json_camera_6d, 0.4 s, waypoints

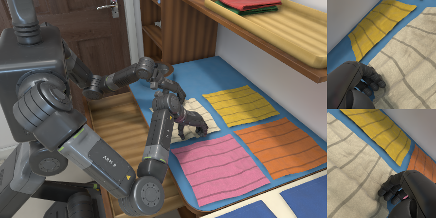R 108 97 1010, 7 78 62, 89 -33 31, 52, tips 15 12 123, 21 79 125, 4 79 126, -12 79 122, -27 81 110. L 44 -21 1167, 7 78 62, -98 16 -10, 50, tips 15 -14 123, 21 -77 126, 4 -81 125, -13 -77 121, -27 -79 109. Base. Camera 1470, -3 -79 -61
{"right": {"position": [0.108, 0.097, 1.010], "rotation": [-0.445, -0.535, 0.718, 0.893, -0.326, 0.311], "gripper": 0.052, "thumb": [0.015, 0.012, 0.123], "index": [0.021, 0.079, 0.125], "middle": [0.004, 0.079, 0.126], "ring": [-0.012, 0.079, 0.122], "little": [-0.027, 0.081, 0.110]}, "left": {"position": [0.044, -0.021, 1.167], "rotation": [0.179, 0.598, -0.781, -0.982, 0.163, -0.099], "gripper": 0.050, "thumb": [0.015, -0.014, 0.123], "index": [0.021, -0.077, 0.126], "middle": [0.004, -0.081, 0.125], "ring": [-0.013, -0.077, 0.121], "little": [-0.027, -0.079, 0.109]}, "base": [0.000, 0.000, 0.000]}

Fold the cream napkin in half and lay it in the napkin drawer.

{"right": {"position": [0.099, 0.101, 1.009], "rotation": [-0.445, -0.536, 0.717, 0.893, -0.319, 0.316], "gripper": 0.017, "thumb": [0.017, 0.038, 0.120], "index": [0.021, 0.067, 0.123], "middle": [0.004, 0.073, 0.123], "ring": [-0.012, 0.073, 0.122], "little": [-0.028, 0.075, 0.110]}, "left": {"position": [0.036, -0.016, 1.168], "rotation": [0.179, 0.597, -0.782, -0.982, 0.159, -0.104], "gripper": 0.047, "thumb": [0.015, -0.015, 0.124], "index": [0.021, -0.079, 0.126], "middle": [0.004, -0.079, 0.126], "ring": [-0.013, -0.078, 0.121], "little": [-0.027, -0.081, 0.109]}, "base": [0.000, 0.000, 0.000]}
